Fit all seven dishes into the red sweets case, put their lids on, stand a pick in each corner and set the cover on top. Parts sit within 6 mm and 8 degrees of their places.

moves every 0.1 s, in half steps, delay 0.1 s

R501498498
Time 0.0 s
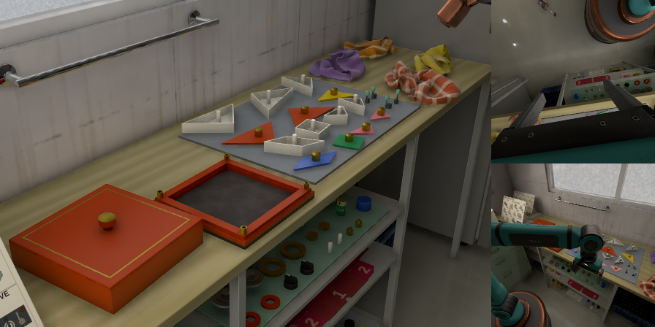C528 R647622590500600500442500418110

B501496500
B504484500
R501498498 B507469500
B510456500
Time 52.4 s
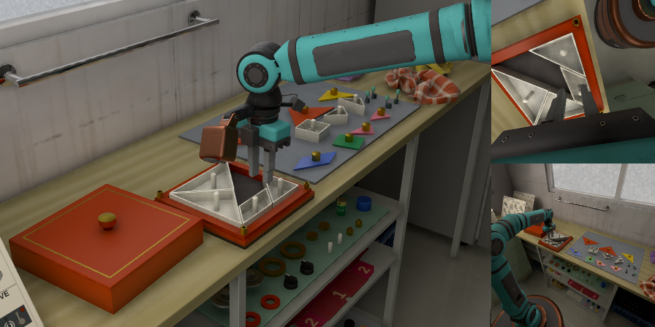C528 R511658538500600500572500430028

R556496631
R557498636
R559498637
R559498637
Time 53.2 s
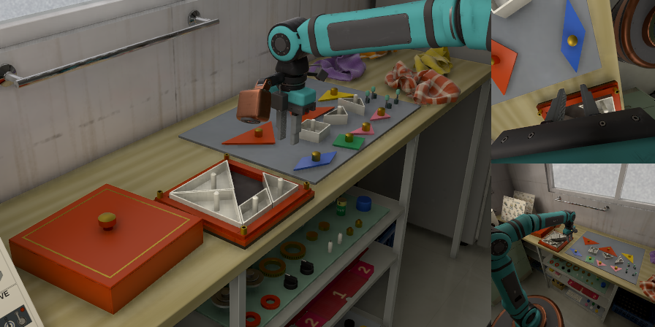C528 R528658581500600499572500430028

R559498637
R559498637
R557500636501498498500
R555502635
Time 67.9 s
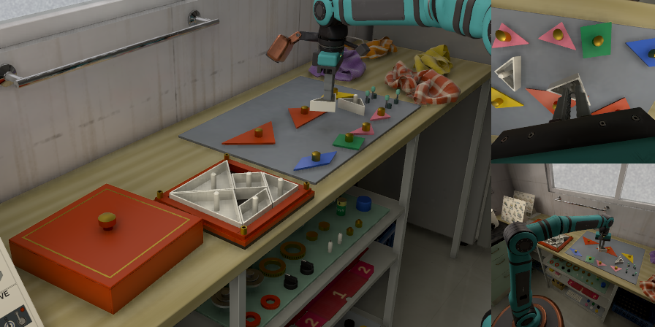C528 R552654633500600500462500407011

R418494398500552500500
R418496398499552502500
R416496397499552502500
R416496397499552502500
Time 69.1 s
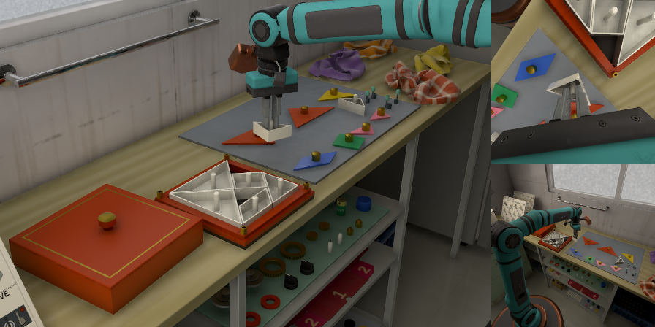C528 R515654587500600500406500466011

R423502405499548502500
R435506418499542502500
R449514435499534502500
R468520458500522500500
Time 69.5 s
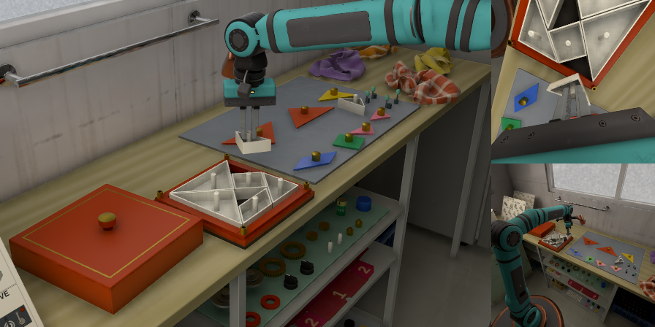C528 R501655570500600500400500496011

R483522477
R494520490
R499516497
R501512498
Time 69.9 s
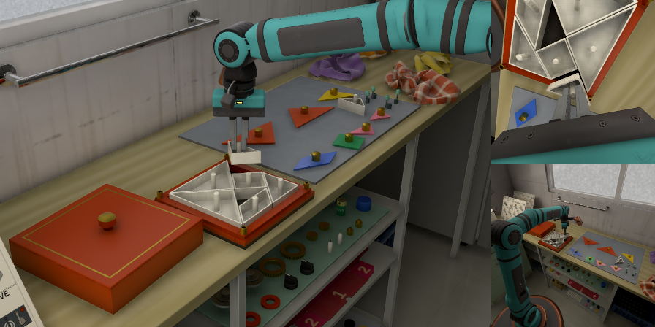C528 R498658566500600500400500503011

R503508499
R503504499
R503502499
hold
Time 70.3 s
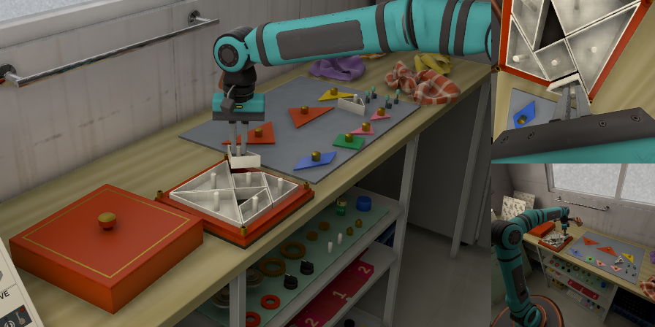C528 R498660566500600500400500503011

hold
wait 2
R503502499
R503506499500502500500
R503510499
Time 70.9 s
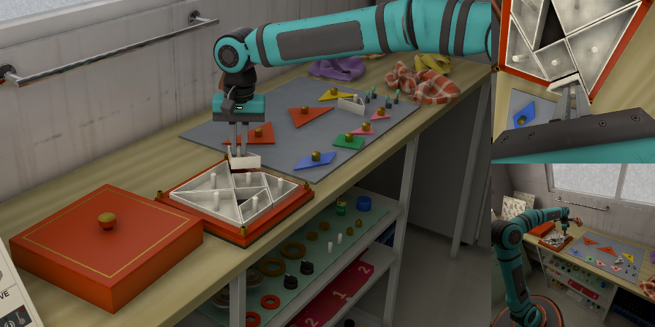C528 R498661566500600500400500503011

R501510498
R501510498
R501510498
R502512501
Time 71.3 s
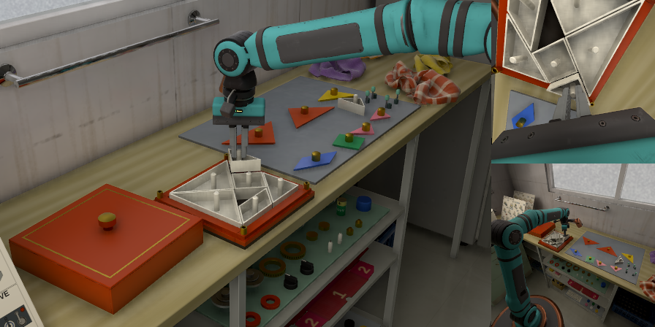C528 R498663566500600500400500504011

R502512501
R502512501
R503512499
R503512499
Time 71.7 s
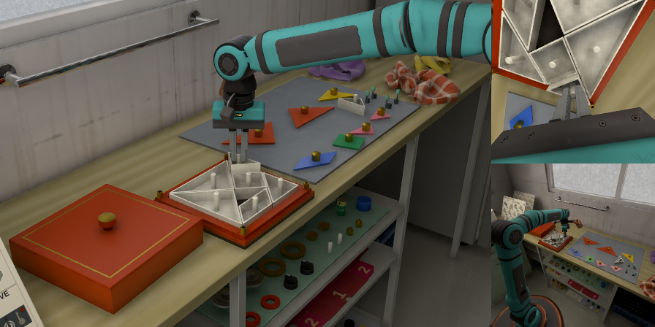C528 R498665566500600500400500504011

R501512498
R501510498
R501510498
R503510499
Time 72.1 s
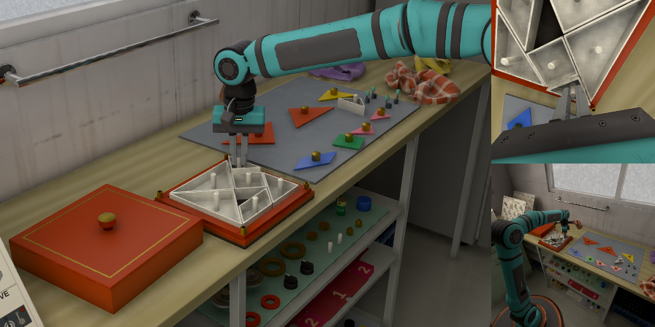C528 R498668566500600500400500504011

R503510499
R502508501
R502506501500500500517
hold
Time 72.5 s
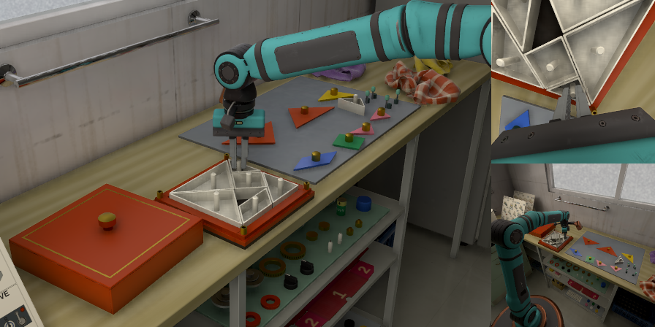C528 R498669566500600500400500504011

hold
R501498498
hold
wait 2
R503496499
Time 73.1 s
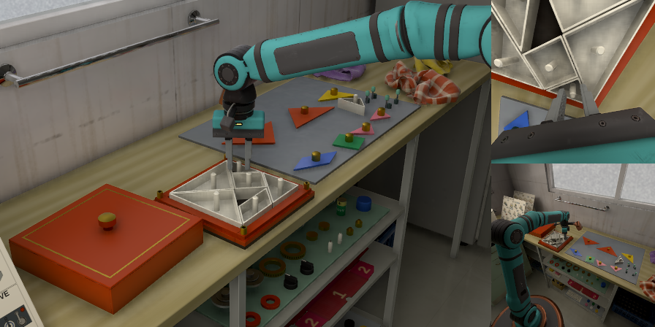C528 R498670566500600500400500504028

R503488499
R503480499
R503466499
R504454502
R509446509
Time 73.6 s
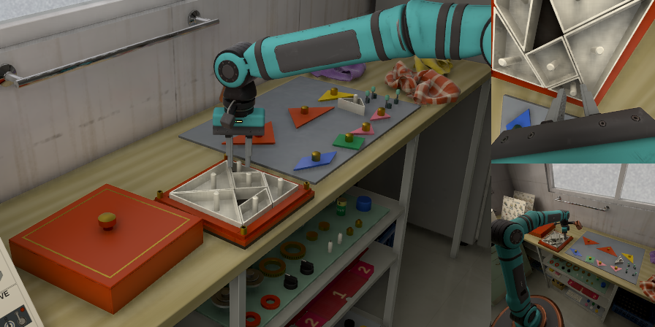C528 R498667566500600500400500504028

R518446521
R538458545
R557470568
R575482589500498500500
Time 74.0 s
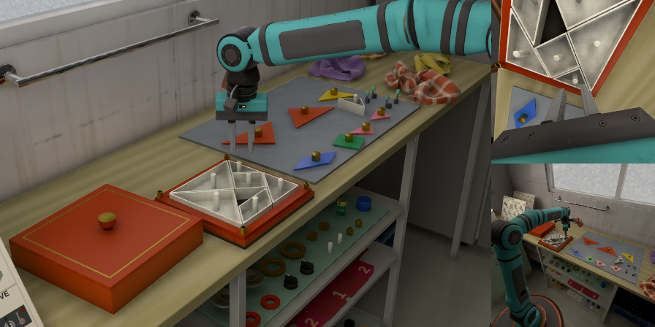C528 R501659570500600500400500504028

R586490604
R593494612
R595496616
R597498616
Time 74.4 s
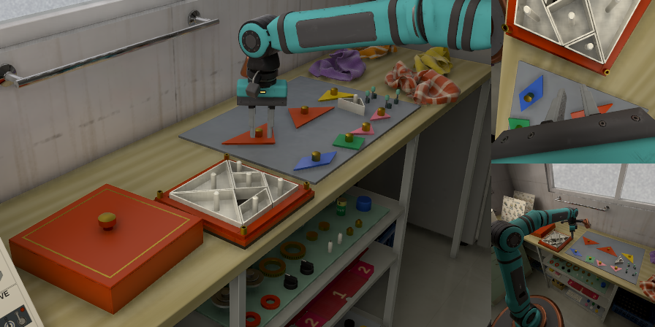C528 R514658587500600499400500503028

R597498616502498501500
R598498615
R596498614
R595498616
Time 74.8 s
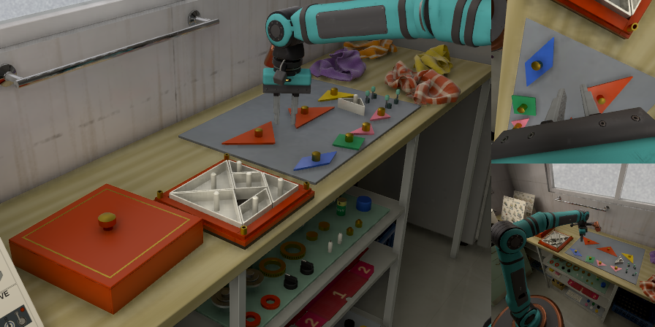C528 R529658606499600499400499502028

R595498616501498498500
R597498616
R597498616
R595498616
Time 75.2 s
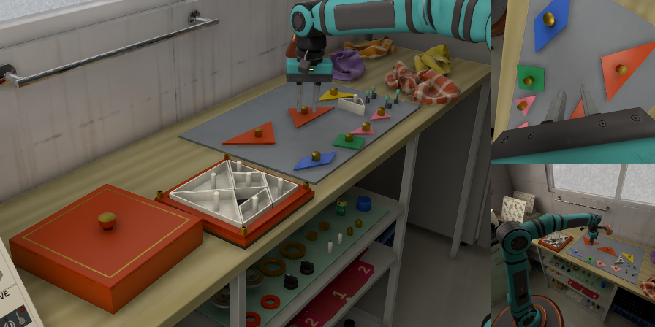C528 R544658625499600499400499502028

R595498616
R596498614501498498500
R596498614
R595498616
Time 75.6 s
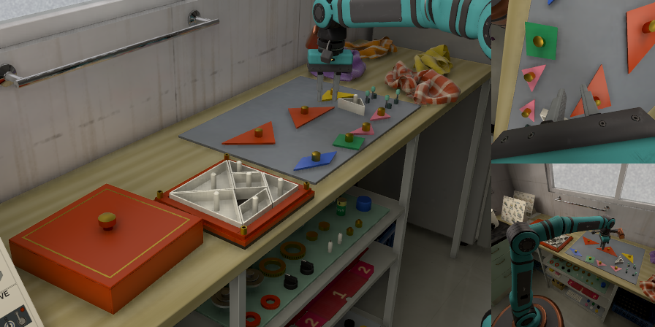C528 R559658644500600499400500501028

R593502612502498501500
R587508605
R578514593
R559520569
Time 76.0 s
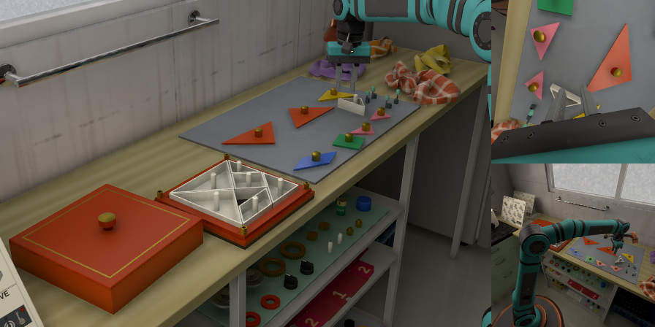C528 R573659662499600499400499500028

R539522546
R522518523501500498500
R511514510
R504508502
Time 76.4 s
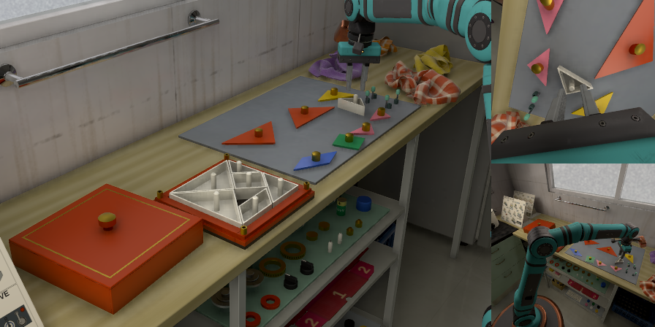C528 R579662670499600499400499500028

R501504498
hold
hold
hold
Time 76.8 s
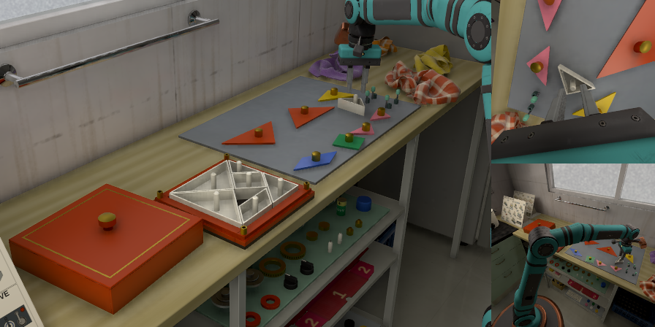C528 R580664670500600499400500500028

R501498498
R501506498
R501514498
R502522496
R502524496
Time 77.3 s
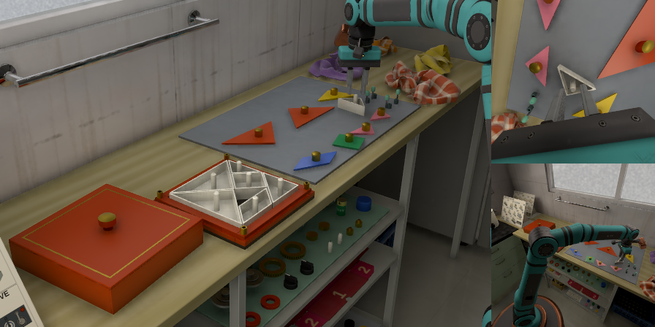C528 R580666670500600500400500500028

R502522496
R499518497
hold
R499504497500500500472
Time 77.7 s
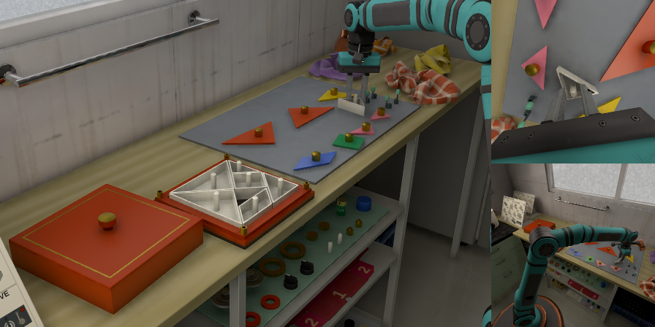C528 R580669670500600499400500500028

hold
hold
R501498498
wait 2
R501496498
R501490498
R501480498
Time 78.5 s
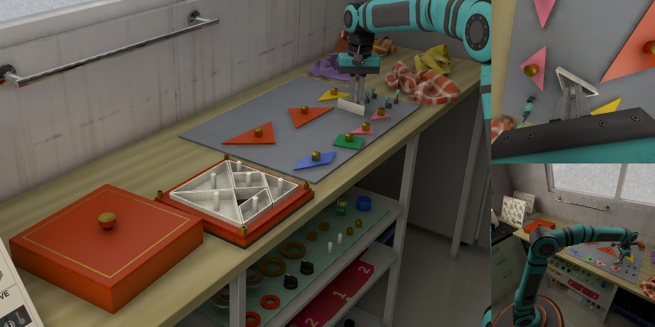C528 R580670670500600499400500500011

R500462496
R497448492502498501500
R490436481502494501500
R479434462500486500500
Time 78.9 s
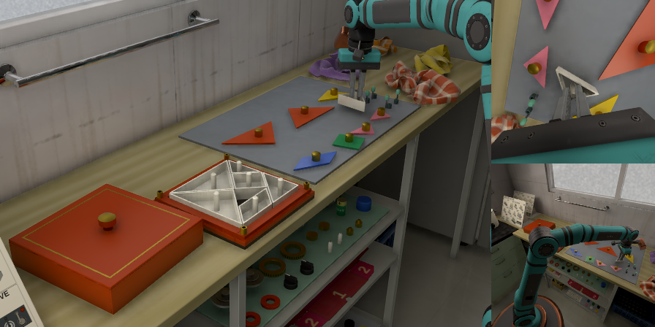C528 R580664670500600500400500499011

R462436435500476500500
R445448410500468500500
R433464390500460500500
R428478379500456500500
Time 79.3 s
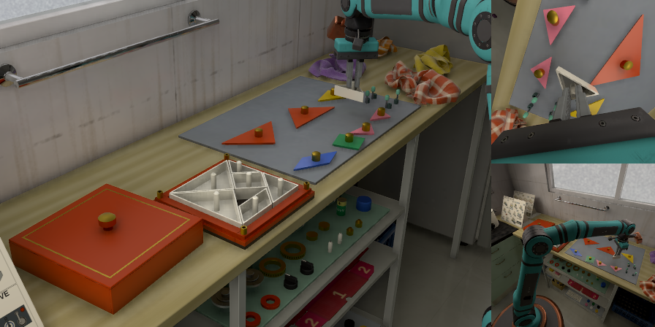C528 R573655660500600500401500486011

R425488372500454500500
R424494370500454500500
R422496369499454502500
R422496369499452502500
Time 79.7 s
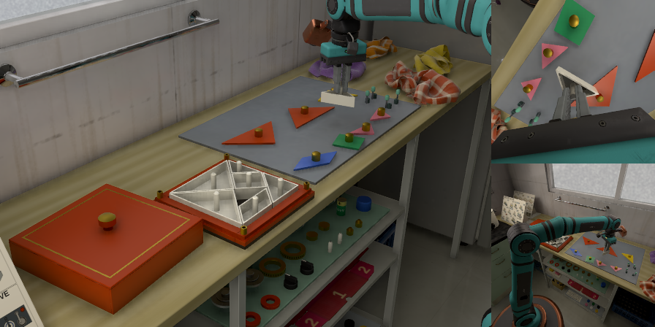C528 R561654640501600500408501461011

R424496370499452502500
R424498370499452502500
R422498369499454502500
R422498369497454501500
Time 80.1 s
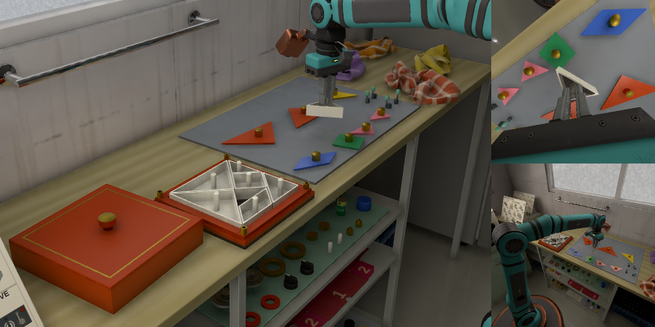C528 R549654619500600500421500438011

R422496369498454499500
R422496369500452500500
R422498369499452502500
R421498370499452502500
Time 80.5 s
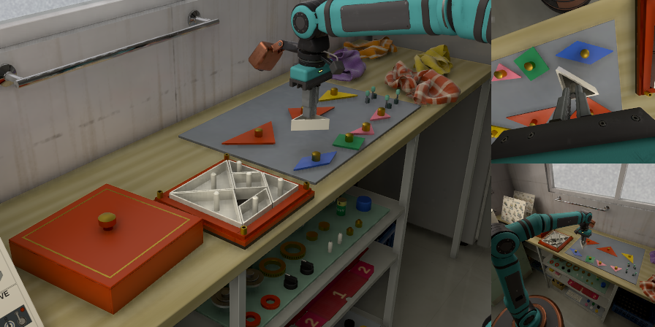C528 R537654598501600500440501420011

R421498370499454502500
R421498370497454501500
R422496369497454501500
R424496370497452501500
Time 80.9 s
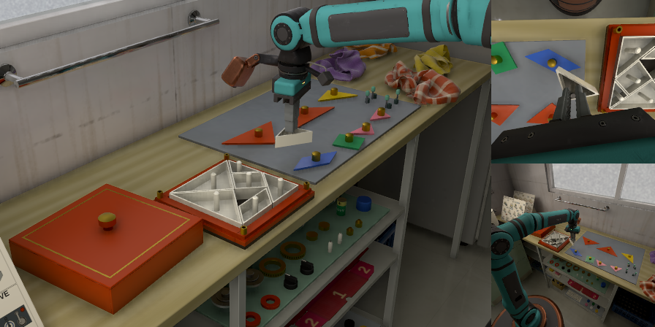C528 R525654578501600500463501407011

R424496370499452502500
R423498371499452502500
R424500374499454502500
R426504378498456499500
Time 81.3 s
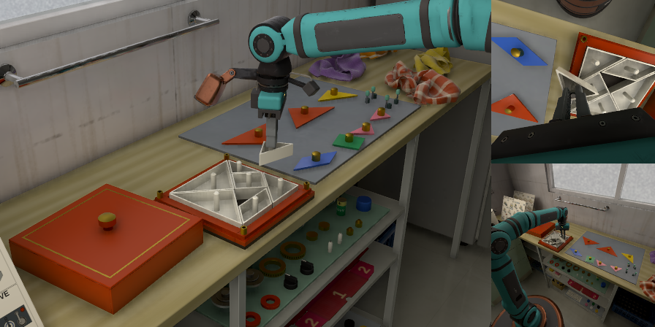C528 R513654557500600501489501401011

R438510395498462499500
R451516418497470501500
R469520447499482502500
R484522471499490502500
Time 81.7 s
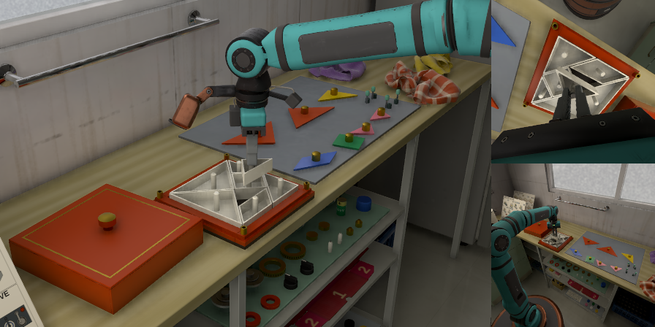C528 R503656541501600500510500400011

R494520486
R498516495
R501512498
R500508500
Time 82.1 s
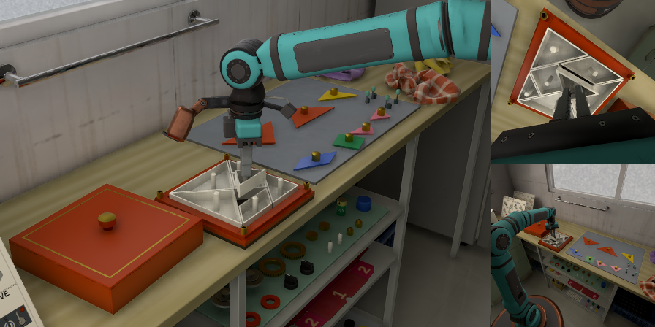C528 R501659538500600500512500401011

hold
R502502501
hold
hold
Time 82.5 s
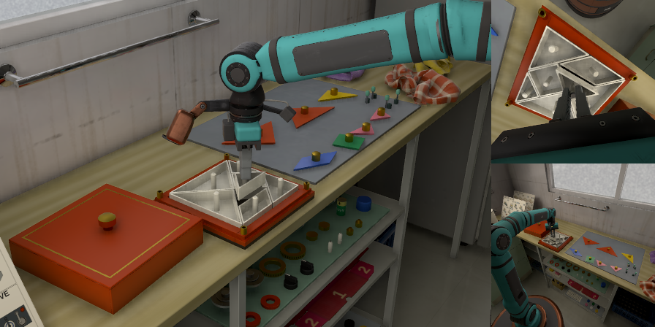C528 R501660538500600500512500401011

hold
R503498499
R501502498
R501506498
R501510498
R503510499
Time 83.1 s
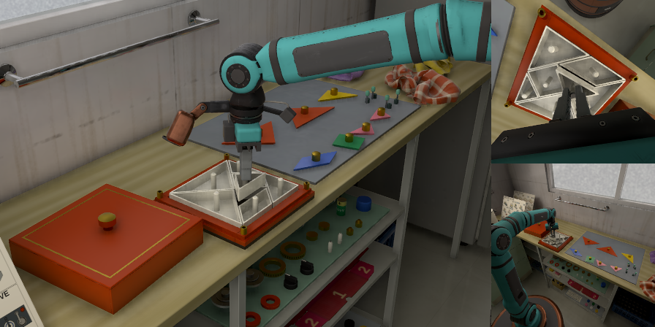C528 R501661538500600500512500401011

R503512499
R503512499
R502512501
R502510501
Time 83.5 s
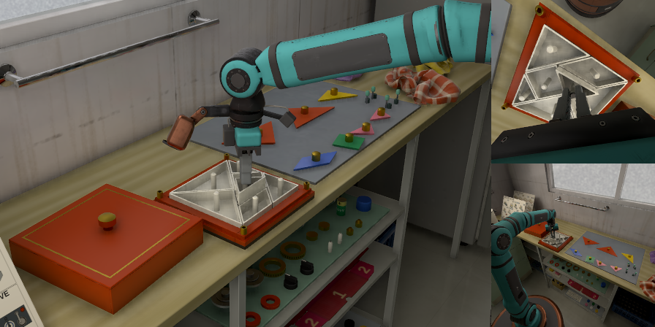C528 R501663538500600500512500401011

R502510501
R503510499
R501512498
R501512498
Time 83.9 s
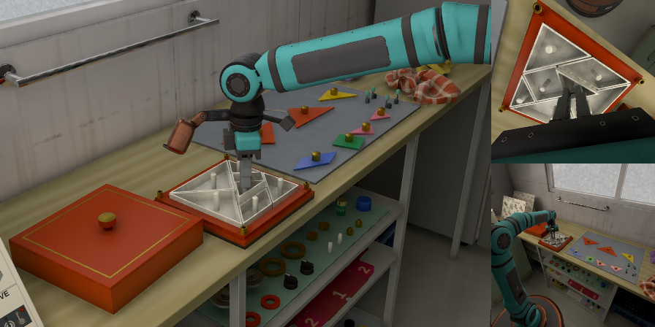C528 R501666538500600500512500401011

R503512499
R503512499
R503512499
R502510501
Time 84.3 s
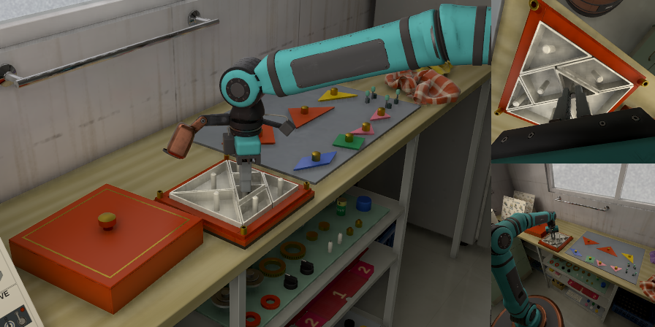C528 R501668538500600500512500401011

R502508501
R502504501500500500517
hold
hold
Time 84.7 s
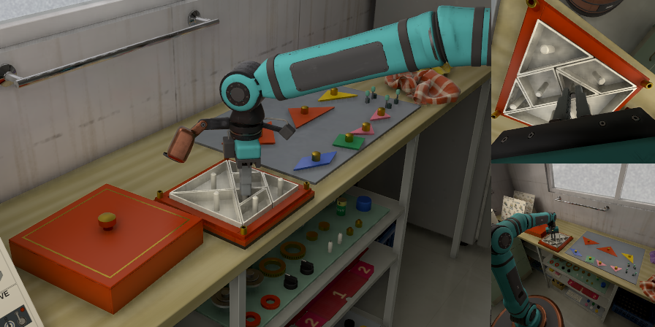C528 R501670538500600500512500401027

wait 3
R503496499
R503490499
R503480499
R502468501
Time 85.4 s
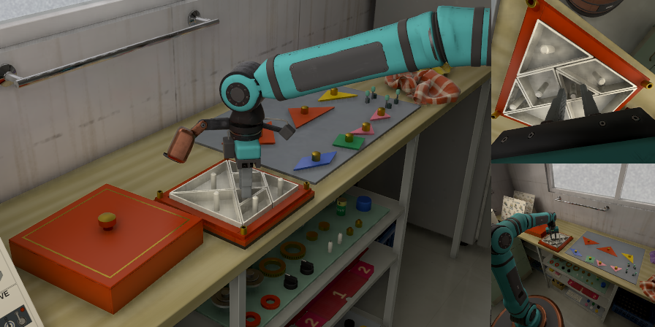C528 R501669538500600500512500401028

R501460503
R506458510
R512464524500500500510
R520474551
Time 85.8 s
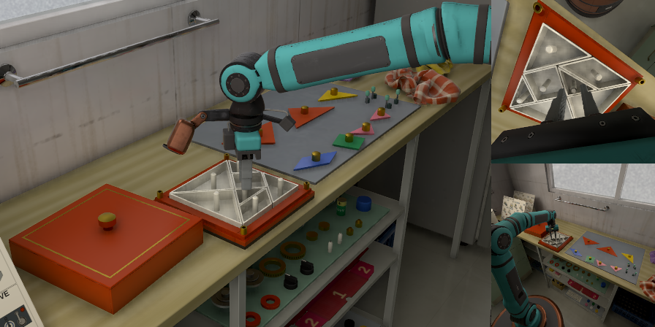C528 R501664539500600500512500401029

R531484579500498500500
R539492606
R546496623
R548498632500498500500
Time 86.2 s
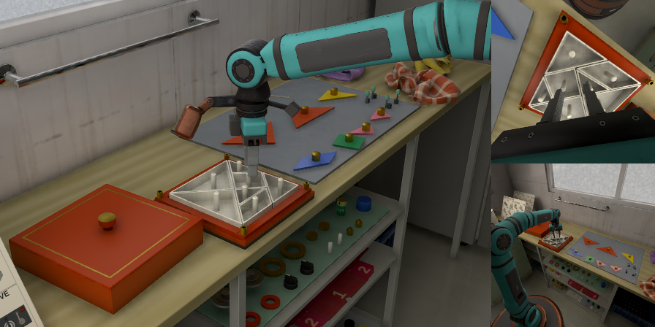C528 R506661552500600500513500401038

R551498635
R551498635502496501500
R553498636
R553498636
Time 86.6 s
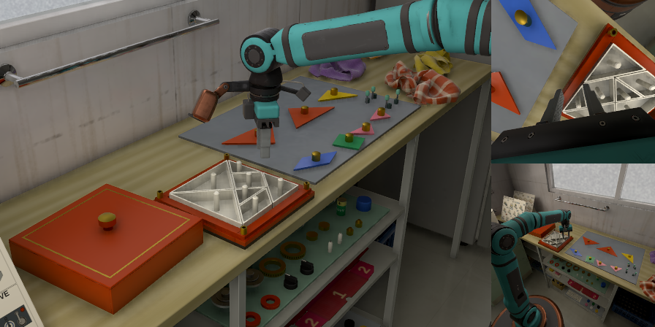C528 R513661573500600499514499401038

R552498638501498498500
R550498637501498498500
R550498637
R551498635503496499500
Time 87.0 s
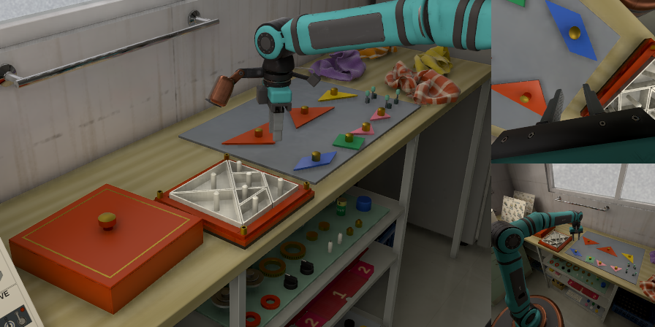C528 R521661596500600499516499401038

R551498635
R551498635
R551498635
R551498635500498500500
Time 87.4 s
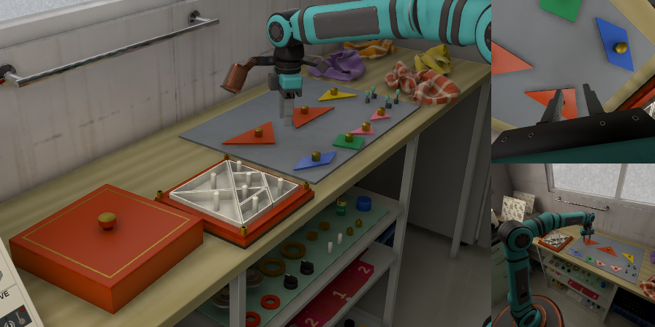C528 R528661618500600500517500401038

R551498635
R551500635501496498500
R550504633
R546512623
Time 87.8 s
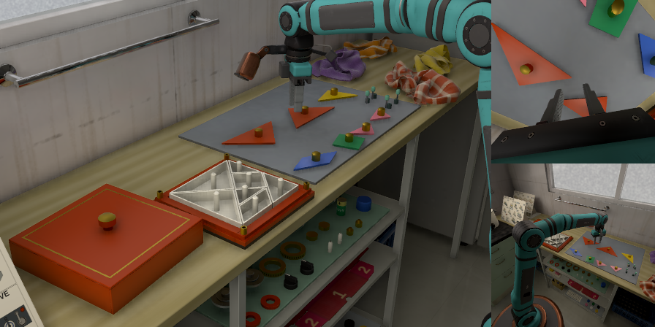C528 R536662640500600499518499402038

R540518609
R530524581502498501500
R521524554
R513520527
